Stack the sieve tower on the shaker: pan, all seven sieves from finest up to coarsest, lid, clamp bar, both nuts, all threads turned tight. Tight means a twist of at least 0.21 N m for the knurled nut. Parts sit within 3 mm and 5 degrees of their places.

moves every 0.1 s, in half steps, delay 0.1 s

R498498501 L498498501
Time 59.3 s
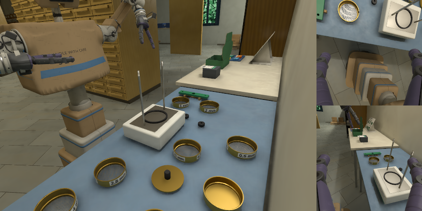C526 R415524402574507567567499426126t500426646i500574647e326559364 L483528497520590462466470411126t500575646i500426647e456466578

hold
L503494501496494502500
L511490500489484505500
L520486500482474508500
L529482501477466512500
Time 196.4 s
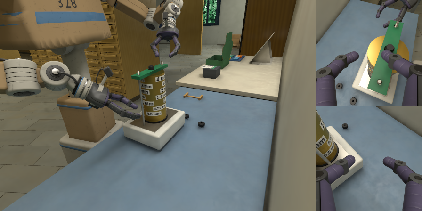C526 R478563370580557520524500403046t500468646i500531647e371515329 L509531425487560421401497514039t500529646i500474646e490499526

L577540550499468498500i500497500
L569552551499468498500
L560566551499466498500
L551578548499466498500
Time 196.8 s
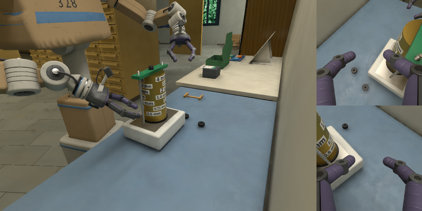C526 R478563370580557520524500403046t500468646i500531647e371515329 L527541436507559420401498490046t500532646i500469646e484503533

L542584548498466496500
L535588546498464496500e459534515
L530592546499464498500
L528590545499466498500
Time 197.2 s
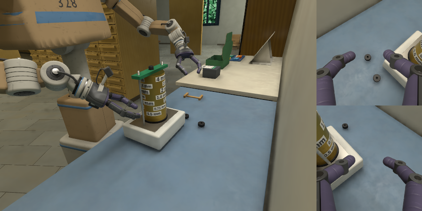C526 R478563370580557520524500403046t500468646i500531647e371515329 L537560447527559424406498466046t500532646i500469646e476510536

L527590543498464496500
L524586542500464496500
L517570536501470497500
L514552527501476497500
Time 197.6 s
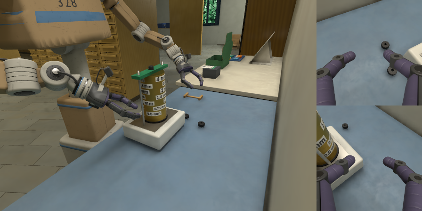C526 R478563370579557520524500403046t500468646i500531647e371515329 L543580456546558432417499444046t500532646i500469646e468518533

L505526513499486498500
hold
L497498499
hold
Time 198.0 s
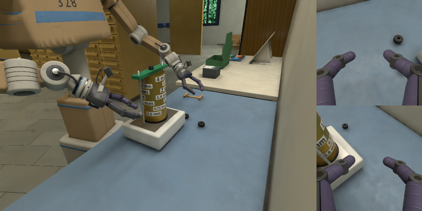C526 R478563370580557520524500403046t500468646i500531647e372515329 L545585459552557436422500437046t500532646i500469646e467519532

hold
B500502493
B500506480
B501511465
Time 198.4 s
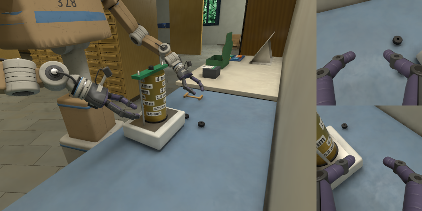C526 R476563369580557517521500402046t500468646i500531647e369515331 L546585456550557435421500439046t500532646i500469646e469519531

B501516452
B501519442
B501521434
B502522430
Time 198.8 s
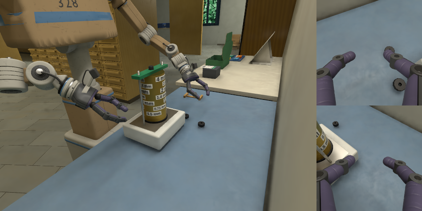C526 R465563365582557504504500400046t500468646i500531647e353515346 L549585439538557427411500454046t500532646i500469646e487519525

B502523429
B502523429
B502521433
B501519440
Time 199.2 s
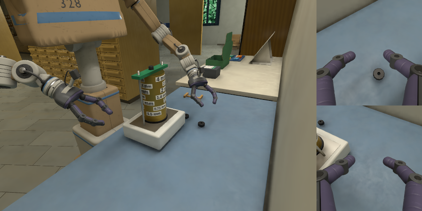C526 R452563362581557486483500401046t500468646i500531647e338515368 L549585417522557421404500473046t500532646i500469646e506519515

B501515452
B501512464
B500507479
hold
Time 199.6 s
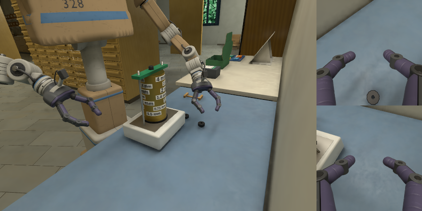C526 R444563362579557477472500404046t500468646i500531647e332515380 L547585406513557419401500484046t500532646i500469646e515519507

hold
hold
hold
hold
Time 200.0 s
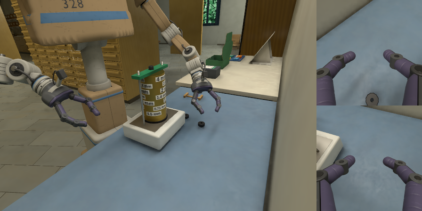C526 R444563362579557477472500404046t500468646i500531647e331515381 L547585405513557419401500485046t500532646i500469646e516519507

L492512527500490500500
L485530552502478499500
L482536566503470501500
L485538567503468501500
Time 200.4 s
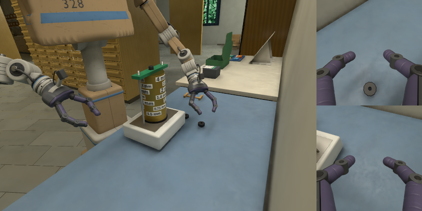C526 R444563362579557477472500404046t500468646i500531647e331515380 L545591415523559422404499471046t500532646i500469646e509523515

L488534553502474499500
L494526533502482499500
L496514517500490500500
hold
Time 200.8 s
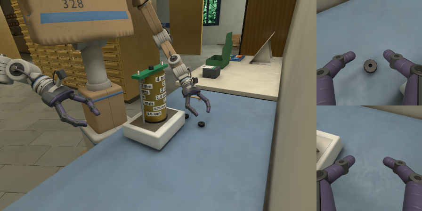C526 R444563362579557477472500404046t500468646i500531647e332515380 L544597423534560427409500458046t500532646i500469646e502526519

hold
hold
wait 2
L499498498
hold
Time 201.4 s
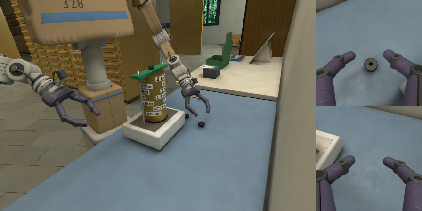C526 R444563362579557477472500404046t500468646i500531647e332515380 L543597423534559427410500457046t500532646i500469646e502526519

hold
hold
L497518499
L497540499
L499546498
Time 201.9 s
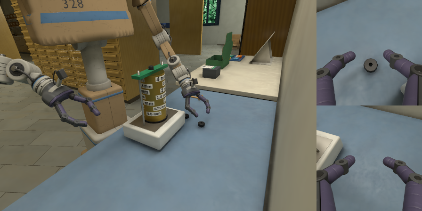C526 R444563362579557477472500404046t500468646i500531647e332515380 L543600422534559427409500458046t500532646i500469646e501527515

L499540498
L494542502502500499500
L493534503
L493516503
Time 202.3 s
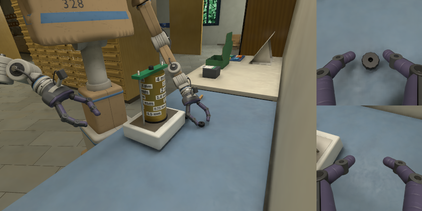C526 R444563362579557477472500404046t500468646i500531647e332515380 L544610422534559427410500457045t500531646i500469646e499528507

L493504503t500501499
hold
Lt500495500i500505500
L493500503
hold
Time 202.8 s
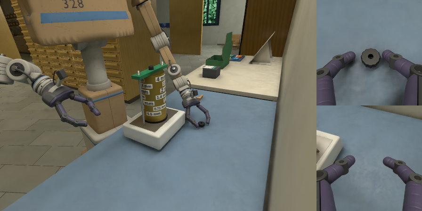C526 R444563362579557477472500404046t500468646i500531647e331515380 L544611422534560427410499457040t500527646i500471646e499528506

Lt500495500i500505500
Lt500495500i500505500
Lt500495500
Lt500498500i500501500
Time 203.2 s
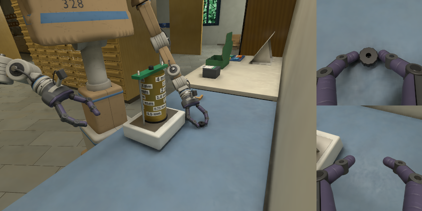C526 R444563362579557477472500404046t500468646i500531647e332515380 L543611422534560427410500457029t500522646i500476647e499528507

Lt500490496i500516495
L501498502t500479490i500531486
Lt500471485i500542477
hold
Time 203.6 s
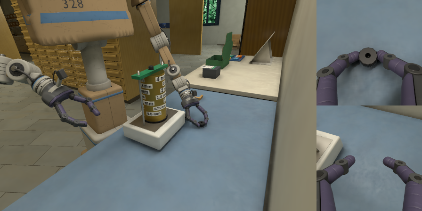C526 R444563362579557477472500404046t500468646i500531647e332515380 L543611422534560427410500457025t500519645i500478646e499528506

hold
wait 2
L498488501
L498476501
L501452502e513492542
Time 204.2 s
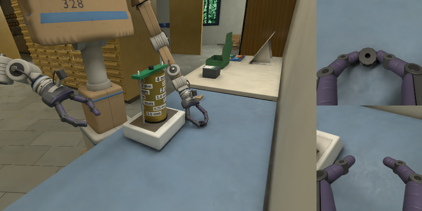C526 R444563362579557477472500404046t500468646i500531647e332515380 L543610422534560427410500457024t500519645i500478646e499528509

L501432502e519488555
L497428503e517486549
L498436501
L500462500
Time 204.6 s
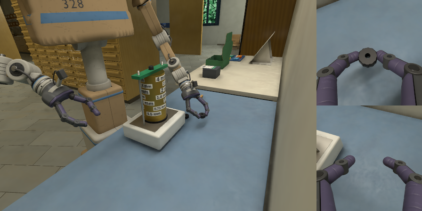C526 R444563362579557477472500404046t500468646i500531647e332514380 L543596422535560428410500457024t500518645i500478646e502526519

hold
hold
hold
L502476504500510500500
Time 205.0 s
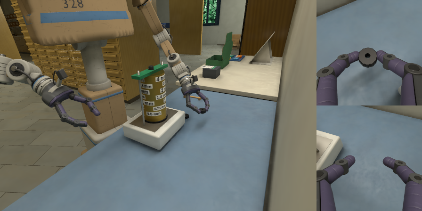C526 R444563362579557477472500404046t500468646i500531647e332515380 L543594422534560427410500457024t500518645i500478646e503525520

L504458509500518500500
L505456511500520500500
L501462508500516500500
L500476504500510500500
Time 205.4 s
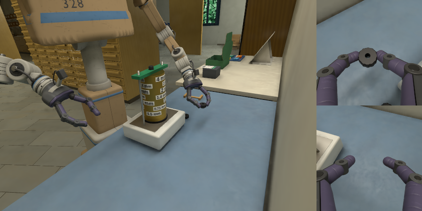C526 R444563362579557477472500404046t500468646i500531647e332515380 L544586423525560424405501469024t500518645i500478646e509520526

hold
L500496500
hold
hold
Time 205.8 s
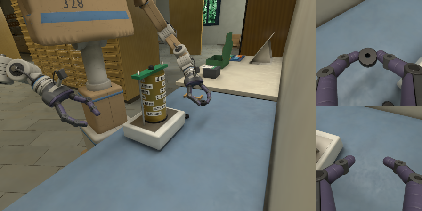C526 R444563362579557477472500404046t500468646i500531647e332515380 L544585423524560424404500471024t500518645i500478646e510520526

B498500510
B495500527
B492499543
B491499553
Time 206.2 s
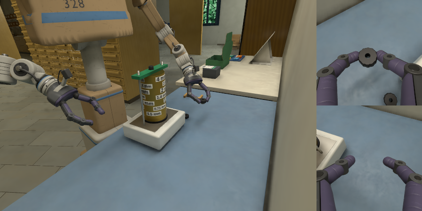C526 R450563366580557483479500402046t500468646i500531647e336515376 L545585434529560426407500463024t500518645i500478646e503520534

B490499558
B490498555
B492499546
B495500531
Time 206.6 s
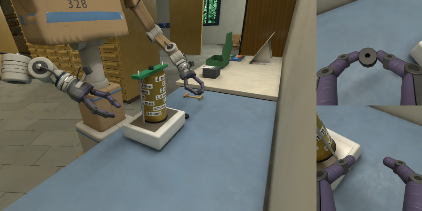C526 R462563375582557496495500400046t500468646i500531647e349515366 L545585458541560431414500449024t500518645i500478646e488520550

hold
hold
hold
hold
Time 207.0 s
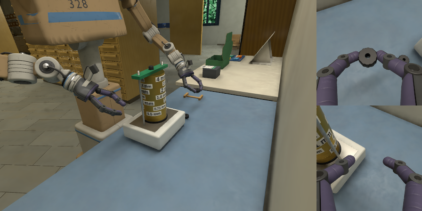C526 R464563376582557498497500400046t500468646i500531647e351515365 L545585461543560432415500447024t500518645i500478646e486520552

hold
hold
hold
L497492499500502500500
